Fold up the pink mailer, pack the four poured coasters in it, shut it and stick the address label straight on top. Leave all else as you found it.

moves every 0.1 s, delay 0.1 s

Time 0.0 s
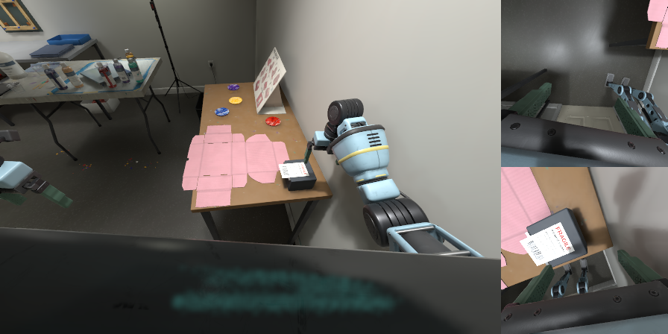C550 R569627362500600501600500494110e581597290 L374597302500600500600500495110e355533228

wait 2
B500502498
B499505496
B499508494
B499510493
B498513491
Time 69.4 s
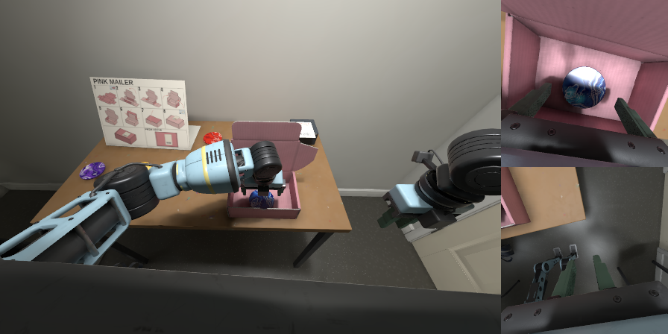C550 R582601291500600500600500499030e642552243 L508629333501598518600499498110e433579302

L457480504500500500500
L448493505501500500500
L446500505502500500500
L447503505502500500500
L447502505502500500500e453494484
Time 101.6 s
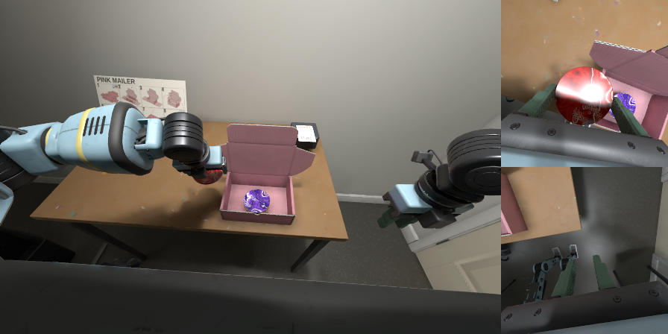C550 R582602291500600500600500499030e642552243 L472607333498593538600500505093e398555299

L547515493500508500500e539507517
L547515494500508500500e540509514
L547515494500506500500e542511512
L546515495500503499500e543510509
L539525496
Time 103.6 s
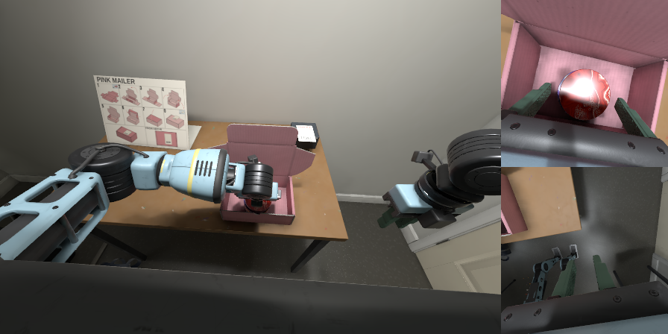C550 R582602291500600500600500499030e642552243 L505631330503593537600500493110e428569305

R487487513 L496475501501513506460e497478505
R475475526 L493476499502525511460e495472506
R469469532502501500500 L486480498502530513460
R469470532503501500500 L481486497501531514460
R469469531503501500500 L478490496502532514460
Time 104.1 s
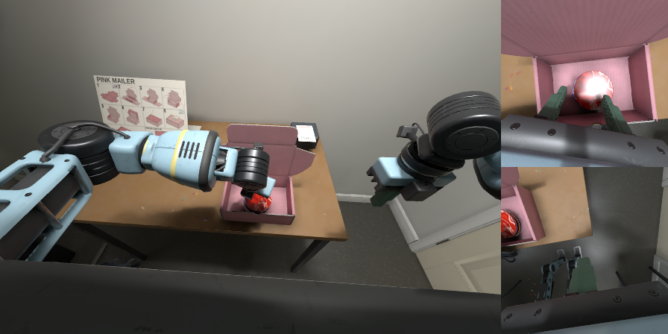C550 R572591301500600502600500498000e636552257 L501620329502592539589516458053e425559307

R469469531503501500500e472482540 L476497494502532514460
R469470532503501500500e472474535 L475502494502532514469e479484497
R468472532503501500500e471469530 L475504494502531513500e480484496
R466475533503502500500e468473529 L475504494502531513500
R464479534503502500500e464482529 L474504493502532514500
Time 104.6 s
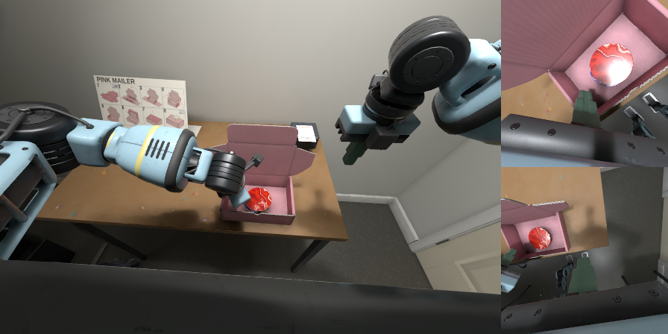C550 R554575319501600507600500496000e621541278 L488620326502591541543536417000e414550306

R462485534503501500500e461489528 L474504494502532514500
R461490534504501500500e460491525 L477504495501529513500
R460494534504501500500e459493522 L486502496501518508500
R459497534503501500500e456494520 L495500499
R459499534e453495518
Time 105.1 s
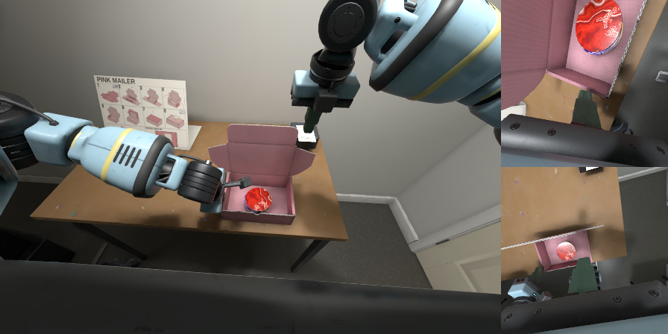C550 R533568338501599512600500493000e599534293 L477621323503590543494543410000e405543303

R461500532502500500500 L501501500499500500500
R476500519
R493500506
hold
hold
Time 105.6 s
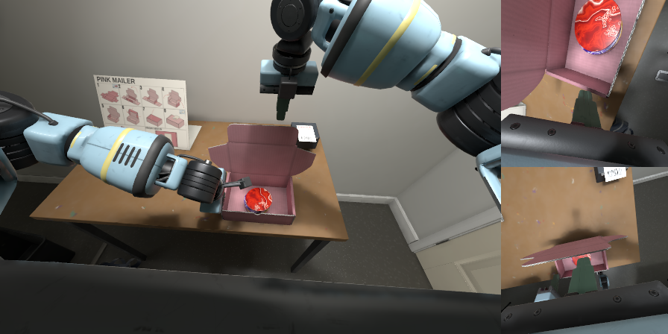C550 R520568348502599514600499493000e581532299 L477621323503591542494542409000e405543303

hold
hold
R499499501 L499500500
L499500500
hold
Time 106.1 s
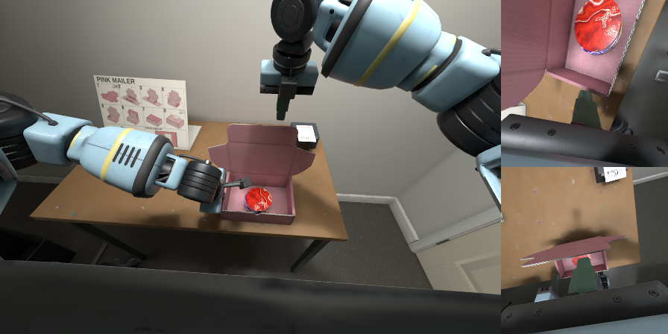C550 R520568348501599514600500493000e581532299 L477621323503591542494542409000e404543303

hold
R501512505 L500510500
R501522509 L500519500
R500522508 L500520501
R500514501 L500514502
R499509483 L500507500
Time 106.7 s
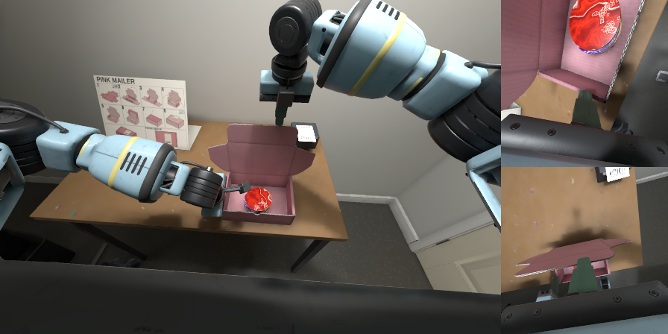C550 R520574351501599514600500493000e581536299 L477627323503591542494542409000e405547303

R498507468
R498510463e518504495
R498513465499500500500e515505496
R499515470e512507497
R500516477
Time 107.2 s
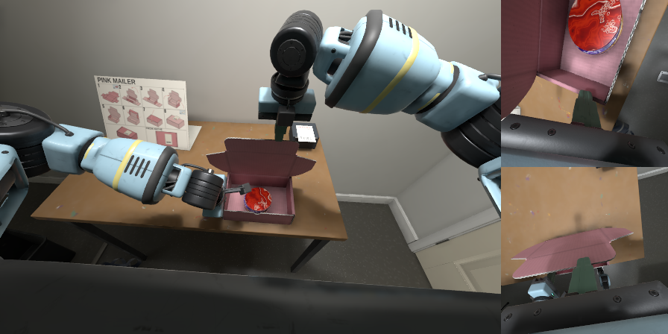C550 R519577337501599515600500493000e588538298 L477629324503590543494543410000e405548303

R500517485
R501520490
R501526494
R501531498
R502531503
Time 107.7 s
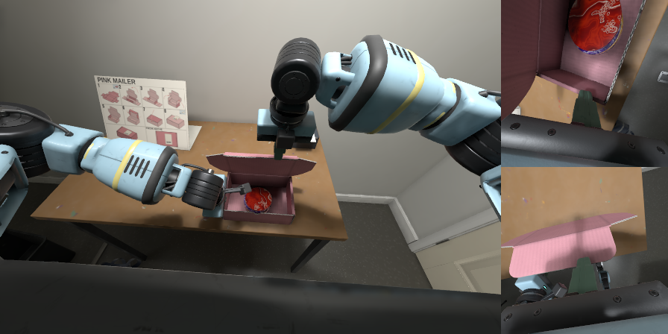C550 R518586327501599514600500493000e591544297 L477629324503590543494543410000e405548303

R502530507
R502528509
R502522508
R501499502e501496500
R501475497e501483500 L499502500
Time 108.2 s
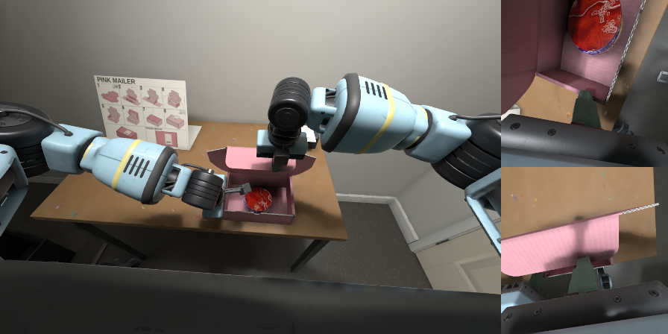C550 R518598330501599514600500493000e591550297 L477628324503590542494543410000e405548303

R501460504e498477501 L499492500
R504457512500499500540 L498480500499499500540
R517461510500495503540 L488470503494494495540
R531468505501490505540 L476466507489488490540
R541480502501487506540 L469472513487485488540
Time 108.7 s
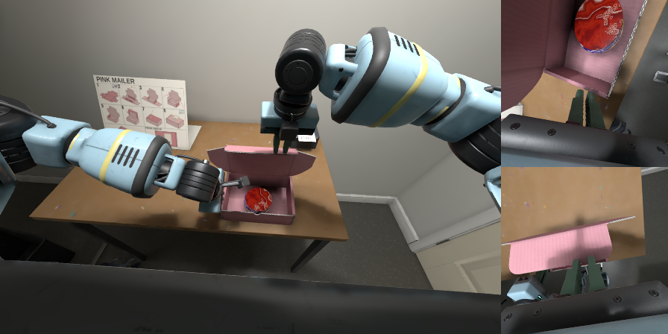C550 R522579332499599514600502497021e593540296 L475621324504592539498539408013e401543301

R544490501501487506529 L467480520486485488536
R547499502501487506500e543507473 L465485526486485488500e469495476
R547504502501487506500 L465486528486485489500
R547507502501487506500 L469488531486485489500
R546510503501487506500 L475493535486485488500
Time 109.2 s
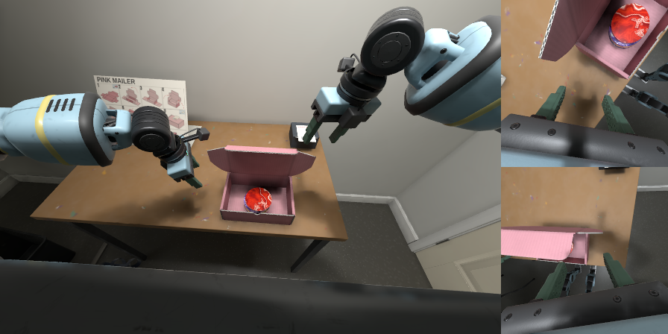C550 R548575334482597514596514524064e619544280 L455609337520597515534508406064e381540287

R542514508502487506500 L487496541487485488500
R536522513501487506500 L498499544487485488500
R522530519501487505500 L505502544487486489500e529511523
R509536523501487505500 L506503542488487490500e533511524
R501539525501487506500 L504502527492491493500
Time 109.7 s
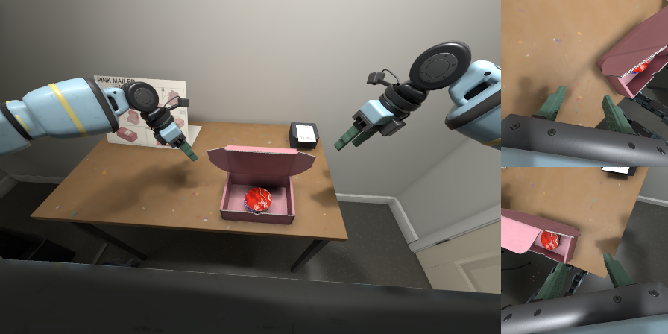C550 R566585339470595511587523544064e626551272 L451607357538593500554478419064e388545294

R498540526502487506500 L501501510
R498538526502487506500e482516515
R498537525502488505500e480514516
R499525517501492503500 L500501500
hold
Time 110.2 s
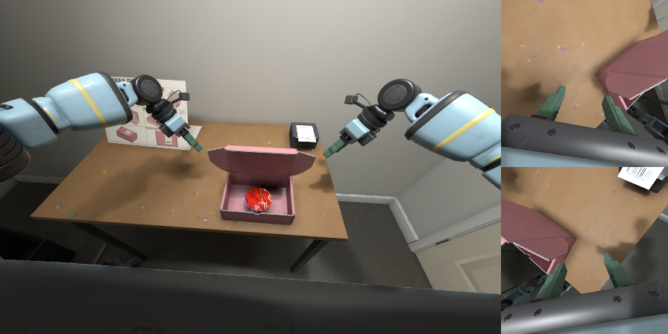C550 R566605353457590504570531564064e618560280 L452607364544590497558469425064e394547298

R500500500501500500500
hold
hold
R488500499 L512501497
R479500497 L522500494
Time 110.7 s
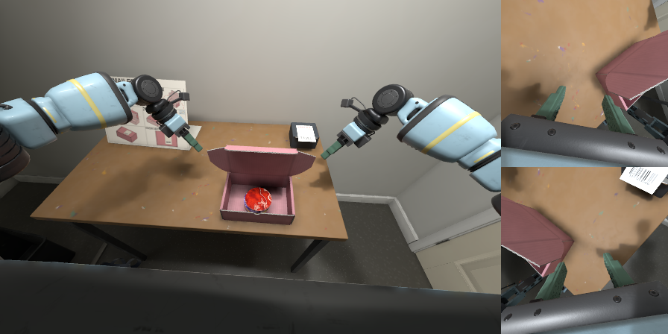C550 R566608354456590503568531566064e616561280 L452607364544590497559469425064e394547297

R483501493 L517499491
R493501490 L505499489
R498500488 L500501487
R498501486 L500502486
R496502484 L501503484e490496494
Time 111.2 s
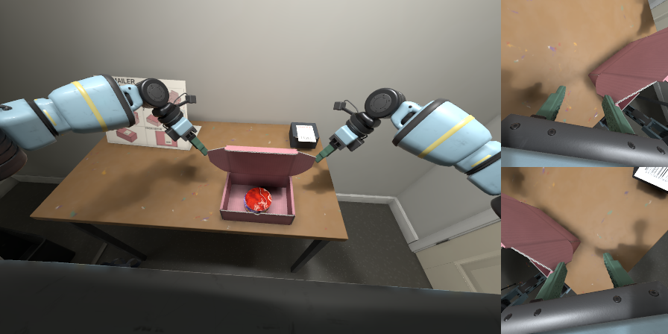C550 R559608350457590503568531566064e617562279 L458607359544590497559469425064e393547297

R495502484 L503503483
R492502484 L505503483
R489502485 L507502483
R486502486501498501500 L511501484501503499500
R484501488503494500500 L514501486503506499500
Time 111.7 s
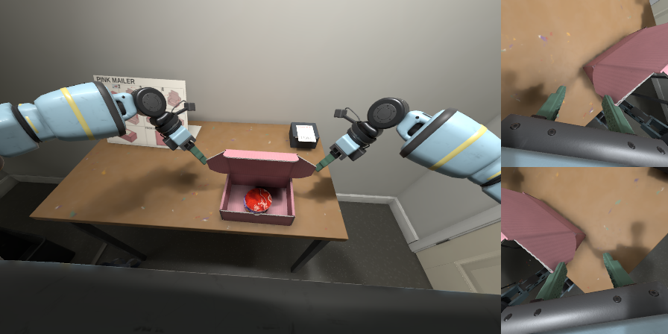C550 R557609341457590503568530566063e622563275 L459608349543590497559469425063e387545293

R481500493507486500500e497499503 L518500490507514499500
R479498498510479500500e493498507 L521498495510522499500
R478497501512474500500 L522497499512526499500
R478497503513472499500 L522497499513527498500
R477497503514472499500 L522497499514528498500
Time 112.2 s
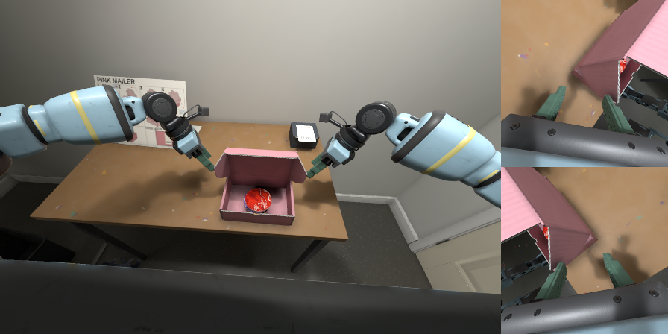C550 R547609338456590503545519587064e619564277 L468608345543590497532481407064e390546295

R478496503514473500500 L522496500514527499500e513499508
R479496503513475500500 L521497500513526499500e514498508
R481497501513476499500 L519497498512525499500
R485500493514476498500 L514500491514523499500
R489503486516479498492 L509503485516521499492
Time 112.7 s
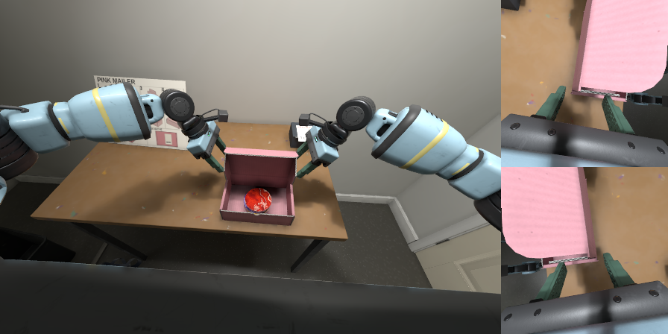C550 R536607340457590504496494600064e613565282 L480606345543590497482505402064e397547299

R495507486517488498500 L503506484517513499500
R499510487517496499500 L499509486517504499500
R501514488517500499500 L498514488517500498500e482501489
R501517489517500499500e516508482 L498517489517500498500
R501519490517500499500e513509483 L498519490517500498500
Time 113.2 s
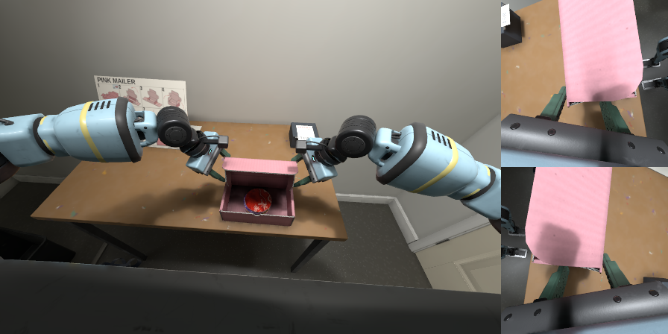C550 R533611333458588524475464590056e619568276 L481610338545588517463536414056e390548295

R501519492518500499497 L498518491517500498497
R501520493517500499500 L499519493516500499500
R502517496515501499500 L499516496515500499497
R503512500514501499500 L499511498510500499500
R505507503513500499503 L497504501
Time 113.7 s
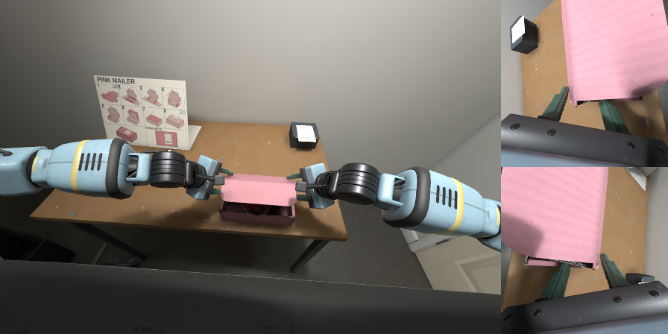C550 R534620329459576550475438574053e625575266 L480619334547577543464562430053e384557289

R504505504508500499500 L486498504500499500500
R501507502 L476493505498499500532
R500508501 L481479500492499501500
R499510500 L492467494484498502500
R500509500499500500497 L502459491480498502500
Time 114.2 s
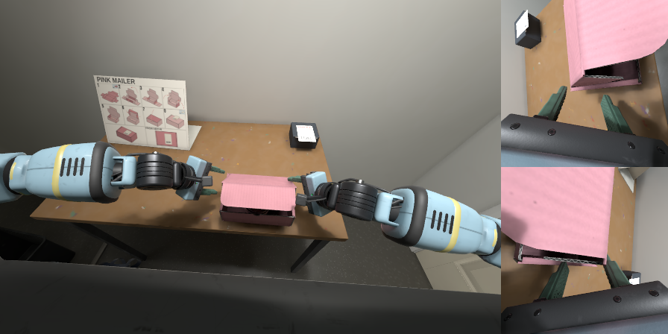C550 R535623330460569560474428565057e626578263 L473614334546579540465558426074e379549285

R500509500499500499496 L508458490478498502500e512466511
R500508501498500499510 L517462489478499502500
R500507502499501499504 L527469488478499502500
R501509500 L536484489477498502500
L543497491478498502500
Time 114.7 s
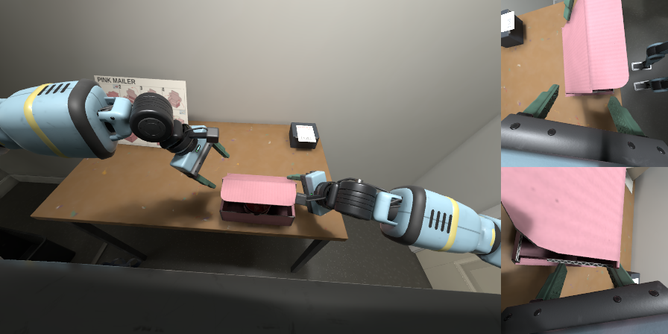C550 R535623330460569560474428565056e625579263 L482595327543590507466523409085e391538295

L546505493478498502500e549505528
L545507493478498502500e550508524
L544507493479499502500e550513519
L543507493480499502500e550516515
L529505496486498501500e534512509
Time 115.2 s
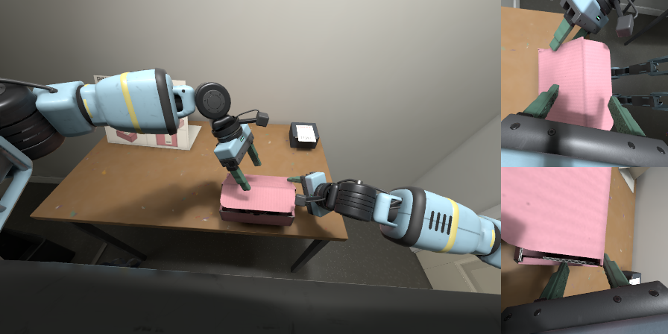C550 R535623330460569560474428565056e625579263 L504597323540588474469486406085e413542306

L512503498
R501507500499500499500
hold
hold
hold
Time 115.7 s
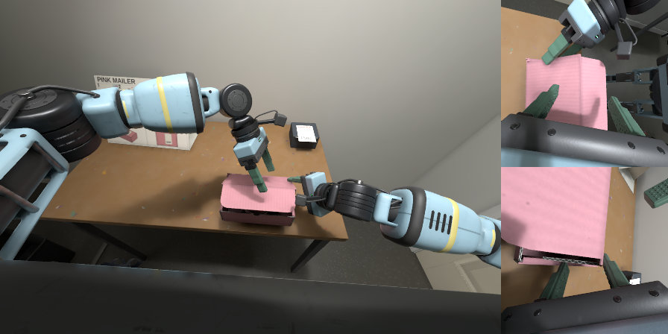C550 R535623330460569560474428565056e625579263 L512598321540584464470474408085e421545308

hold
hold
L500500502
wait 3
L500510498501501500495
L500519496
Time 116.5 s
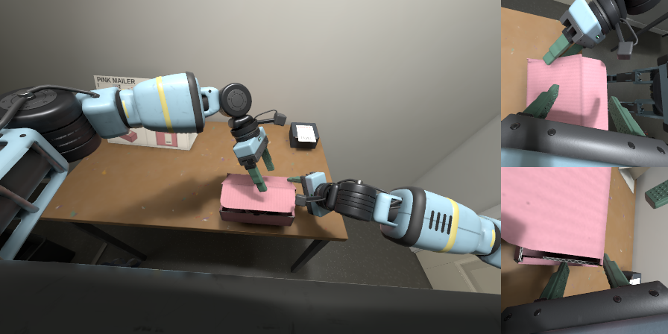C550 R535623330460569560474428565056e625579263 L512598322540584464470475408085e421545308

L499522495502500500500
L499521495504500500495
L500518497511500499500e492497498
L500514499518500498493
L500511500521500498500
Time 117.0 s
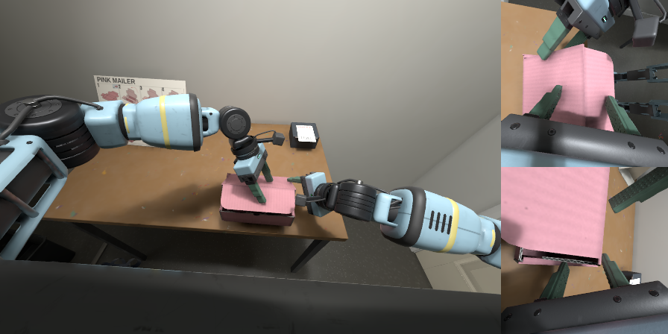C550 R535623330460569560474429565055e625579263 L511609320540588475470487406069e419548308

L500511501522500498492
L500510503523500498500
L500509504523500499494
L500508505523500499500
L501507505522501498496e501500500
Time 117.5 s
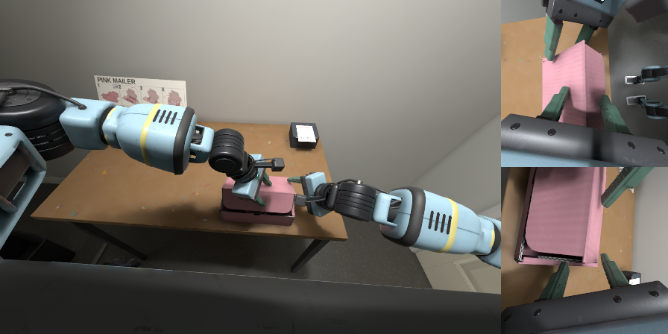C550 R535624330460569560474428565055e625579263 L511614320543589513470527409055e415542307

L501504505514501499500e501502501
L501503504506500500500e501502501
L500506502503499500500
L500510499503499500496
L500513497503500500500
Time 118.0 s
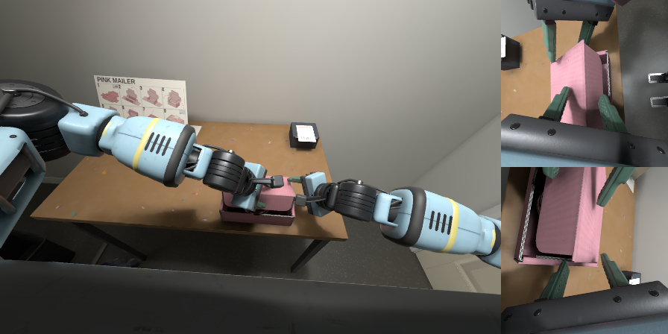C550 R535623330460569560474428565055e625579263 L511616320545585528470544415047e415542307

L500514497
L500516497502500500500
L500516498504500500500
L500511500
hold
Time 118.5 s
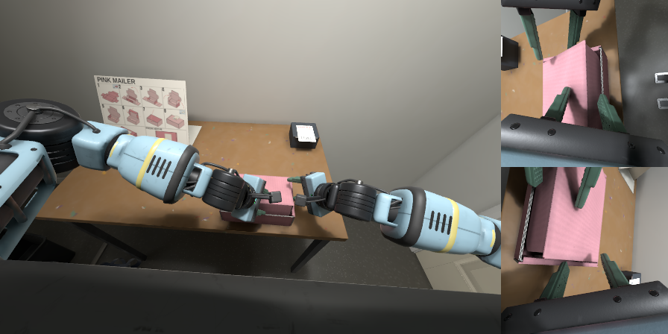C550 R535623330460569560474428565055e625579263 L511623317546582534471550418048e415550307

hold
hold
R501501501 L499504496491500502520
R503495500 L498506491483500502524
R513489497 L499511491485500502500
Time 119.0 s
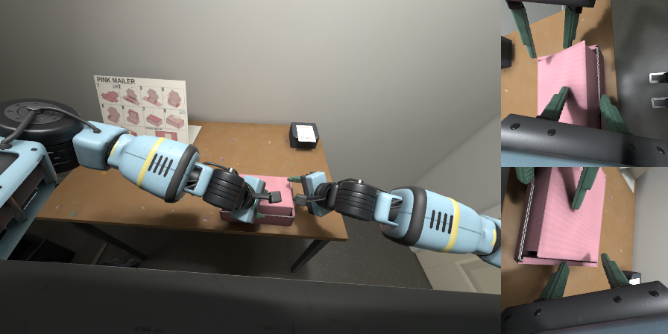C550 R535623330460570560474429565056e625578263 L511624316545586526470542414063e416549307

R524484493500501500510 L499516493491500501500e505502501
R533482490501502500500 L499518495495500501500e504508500
R536480492502504500500 L500515497e503509500
R532484507505508500500 L500513498e503508500
R524492525507511499500 L500511498
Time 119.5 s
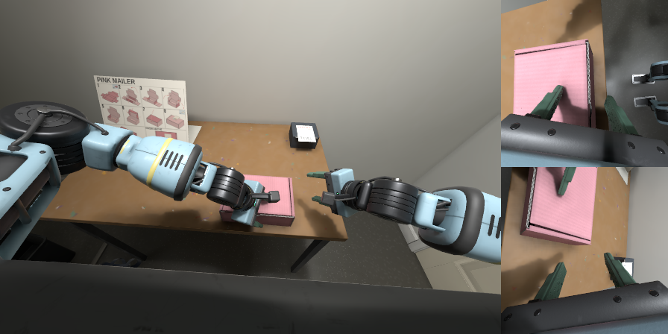C550 R551613328465567565478426564066e636569252 L511632313544589516470531410073e417551307

R516498538508512499500 L500498500
R510501544508513499500 L499485501
R507503546509514499500 L495477503
R507503545509514499500e479517522 L489476503499498500464
R507503545509513499500e478516523 L486477504496487501500
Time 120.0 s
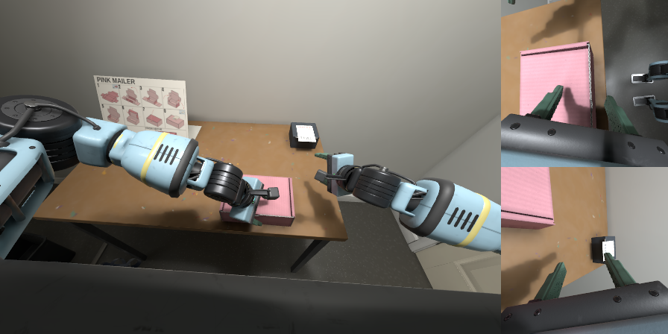C550 R557613348481557580490418557066e630575258 L509626314543589516470531410072e415548307

R507502546509513499500e475517522 L485478505493476502500
R507504546508514499500e472518522 L483482506491471503500
R507502545508513499500e471515522 L481484509491470503500
R506504545506510499500e472510522 L478490510491469503500e494491497
R506502542504506500500 L478491511491470503500
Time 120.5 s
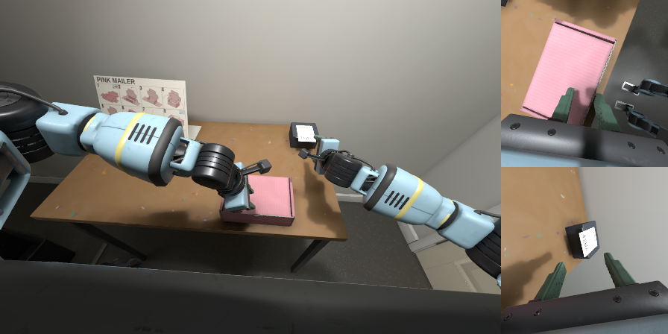C550 R561615376504544590502410544066e614584272 L498614317530593521520516403036e409540304

R504501527 L477494512491470503500
R501502509 L476497512491470503500
L477496512491470503500
L477495512491470504500e495494498
L476496512491470504500e496493498
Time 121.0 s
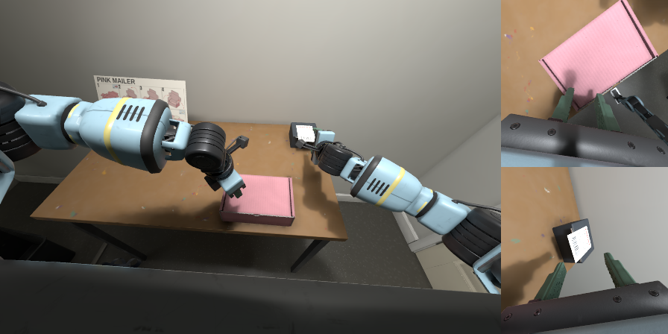C550 R562615383506542590503409542066e610584275 L487612323515597518565504424036e405539303

L476496512491470503500e494495497
L476496512492471503500
L476496512492471503500
L477496512491470503500
L477496512492472503500
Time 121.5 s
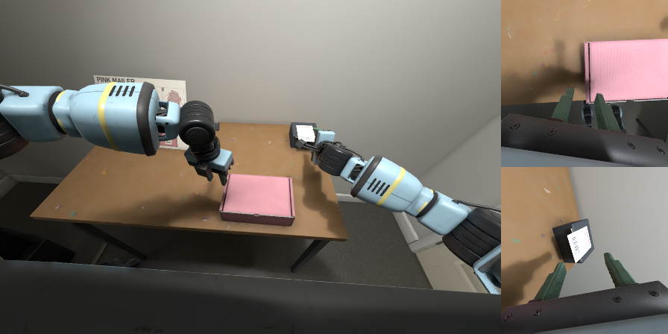C550 R562614382506542590503409542066e610584275 L473609329503600506596499472036e402537301

L476496512495483502500
L478496511e489496494
L486497507
hold
L500501500500500500500
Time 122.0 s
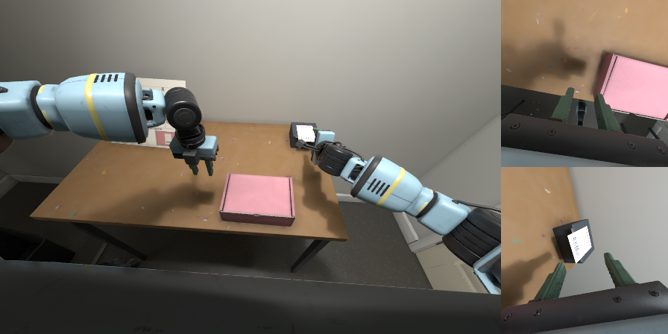C550 R562614382506542590503409542066e610584275 L463607334500600500600500492036e398536299

hold
hold
hold
L501500499
hold
hold
